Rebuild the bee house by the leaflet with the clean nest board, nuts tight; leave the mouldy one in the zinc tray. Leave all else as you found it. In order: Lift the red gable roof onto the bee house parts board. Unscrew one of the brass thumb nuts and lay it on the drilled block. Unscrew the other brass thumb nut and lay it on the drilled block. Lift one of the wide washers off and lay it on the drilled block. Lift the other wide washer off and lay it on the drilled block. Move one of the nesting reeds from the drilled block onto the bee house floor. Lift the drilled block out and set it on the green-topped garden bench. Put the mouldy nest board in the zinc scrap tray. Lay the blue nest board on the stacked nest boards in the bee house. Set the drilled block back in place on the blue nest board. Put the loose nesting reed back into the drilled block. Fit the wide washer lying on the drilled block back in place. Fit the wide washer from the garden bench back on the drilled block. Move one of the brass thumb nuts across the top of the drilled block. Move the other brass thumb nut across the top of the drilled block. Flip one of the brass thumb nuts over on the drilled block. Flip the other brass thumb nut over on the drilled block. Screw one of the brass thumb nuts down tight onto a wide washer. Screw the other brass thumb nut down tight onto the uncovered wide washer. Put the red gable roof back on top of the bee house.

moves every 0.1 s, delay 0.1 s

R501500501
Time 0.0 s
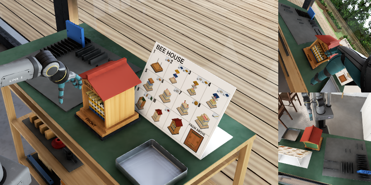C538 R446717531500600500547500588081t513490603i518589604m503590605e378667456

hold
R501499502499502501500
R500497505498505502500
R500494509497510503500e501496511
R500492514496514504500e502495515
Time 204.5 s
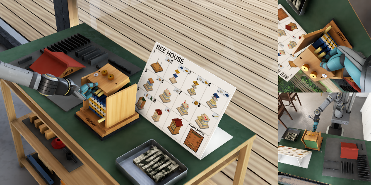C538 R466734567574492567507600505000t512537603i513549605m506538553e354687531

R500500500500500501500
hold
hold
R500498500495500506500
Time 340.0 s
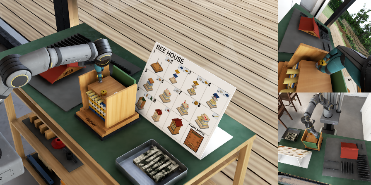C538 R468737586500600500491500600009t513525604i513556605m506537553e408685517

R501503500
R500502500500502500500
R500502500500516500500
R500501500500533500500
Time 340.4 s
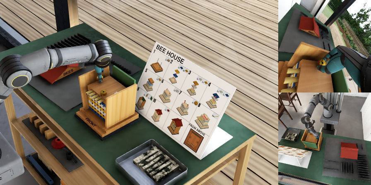C538 R468738586500600500491500600009t513525604i513555605m506537553e408685517

R500501499500551500500
R500501499499561500500
R500501499499563500500
R500501499500561500500
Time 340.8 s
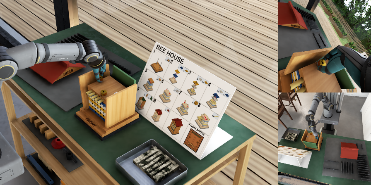C538 R468738586500600500542501591009t513525604i513556605m506537553e397676518

R500501499500559500500
R500501500500559500500
R501501500499560499500
R501501500499561499500
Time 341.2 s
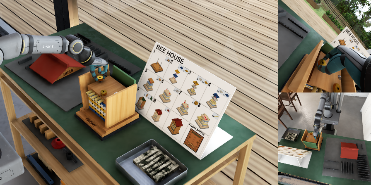C538 R468738586498600501592501540008t513526604i513556605m506537553e386673525

R501500499498553499500
R501499499498535499500
R501499499
R501498499
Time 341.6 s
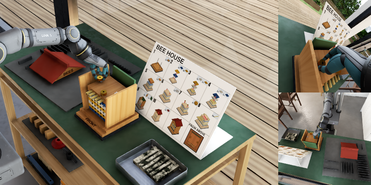C538 R468738586500600501598501478009t512525604i513556605m506537553e385677536

R501497499
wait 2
R501499499t502520493i503481494
R501501499t502517494i503484495
Rt501506499i501495499
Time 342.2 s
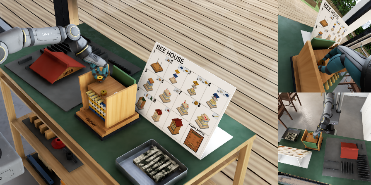C538 R468738586500600500597500475009t512525604i513555605m506537553e386678537

Rt500499500i499501500
Rt500499500i499502500
Rt499499500i499502500
R500501499t500498500i500503500
Ri500503500
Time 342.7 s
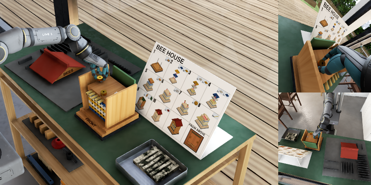C538 R468738586500600500597500475012t513522605i513557605m506537553e386678537

Rt500498500i500501500
Rt500497500m500499502
Rm500500505
R500499500500498500500t500497500i500502500m500500505
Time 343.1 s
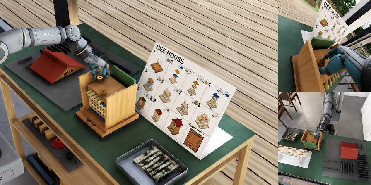C538 R468738586500600500597500475016t512520605i513559605m506537554e386678537

R500499499501487500500t500492500i500508500m500500505
R499498498501474500500i500508500m500500505
R498498496501464500500
R497498496500461500500i500503500m500500503
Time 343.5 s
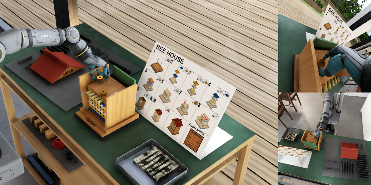C538 R468738585500600500600500493026t512513605i513566605m506537560e385676534

R498498497500461500500
R498498497500461500500
R499497497501461500500
R499497496501463500500
